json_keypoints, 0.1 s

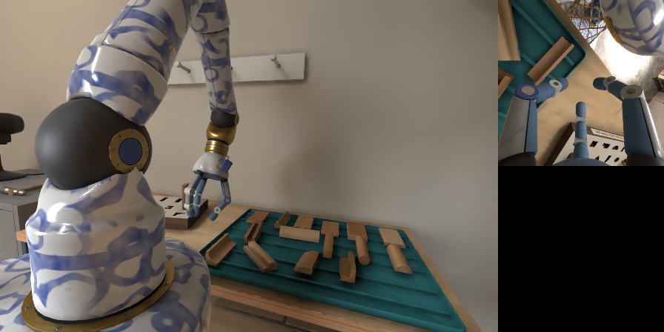R 363 53 107, -37 7 -93, -28 94 19, 45, tips 0 -31 146, 26 15 147, -26 15 147. Base. Camera -145 -261 314, 93 35 -15, 35 -93 3
{"arm": {"points": [407.1, 44.8, 218.2, 372.4, 23.0, 100.9, 354.0, 83.8, 112.8], "thumb": [0.0, -30.6, 146.5], "index": [26.1, 14.8, 146.6], "middle": [-26.4, 15.0, 146.7]}, "base": [0.0, 0.0, 0.000]}

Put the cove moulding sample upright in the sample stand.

{"arm": {"points": [372.5, 11.7, 197.2, 338.2, -15.6, 80.9, 310.3, 41.3, 93.7], "thumb": [0.0, -31.3, 146.5], "index": [26.6, 15.4, 145.9], "middle": [-26.4, 14.8, 146.8]}, "base": [-0.1, 0.1, 0.000]}
